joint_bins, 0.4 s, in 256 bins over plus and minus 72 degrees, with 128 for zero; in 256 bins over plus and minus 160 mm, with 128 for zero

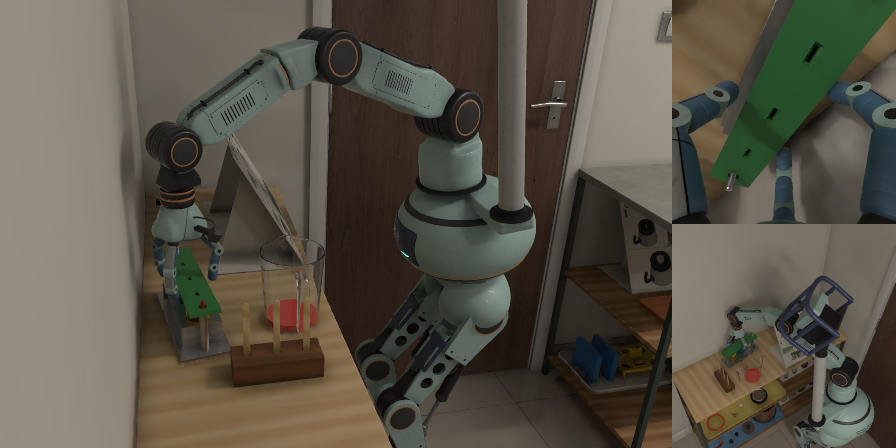R joints -25 52 57 -4 63 16, 579 277 97, 0 0 -100, 98 18 0, 88, tips 0 -52 147, 45 26 147, -45 26 147. Torso joints 269. Base. Camera 576 1390 697, -22 -89 -41, -97 23 3

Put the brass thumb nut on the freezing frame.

128 127 128 128 130 128 154 128 128 127 128 128 128 128 128 128 128 128 128 128
